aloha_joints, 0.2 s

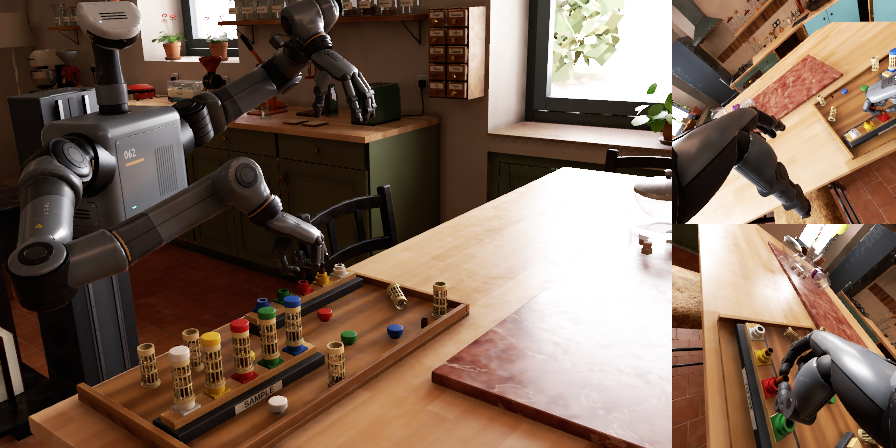R joints 37 59 -39 131 48 -76 42, 529 -113 74, 0 0 -100, 91 42 0, 1, tips 17 32 108, 25 56 109, 6 44 71, -13 41 63. L joints 90 85 -51 104 -84 84 -150, 504 161 334, 0 0 -100, -97 26 0, 96, tips 17 13 122, 29 -106 123, 6 -107 125, -18 -107 121. Torso joints 653. Camera 1047 -1196 549, -37 88 -30, 93 37 -4
[1.575, 1.475, -0.897, 1.822, -1.466, 1.458, -2.613, 1.00, 0.017, 0.013, 0.122, 0.029, -0.106, 0.123, 0.006, -0.107, 0.125, -0.018, -0.107, 0.121, 0.645, 1.030, -0.680, 2.280, 0.833, -1.324, 0.741, 0.01, 0.017, 0.032, 0.108, 0.025, 0.056, 0.109, 0.006, 0.044, 0.071, -0.013, 0.041, 0.063, 0.653]

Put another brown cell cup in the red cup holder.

[1.575, 1.474, -0.897, 1.822, -1.466, 1.458, -2.613, 1.00, 0.017, 0.013, 0.122, 0.029, -0.106, 0.123, 0.006, -0.107, 0.125, -0.018, -0.107, 0.121, 0.642, 1.031, -0.679, 2.277, 0.833, -1.320, 0.741, 0.00, 0.018, 0.035, 0.106, 0.025, 0.054, 0.108, 0.006, 0.044, 0.071, -0.013, 0.041, 0.064, 0.653]
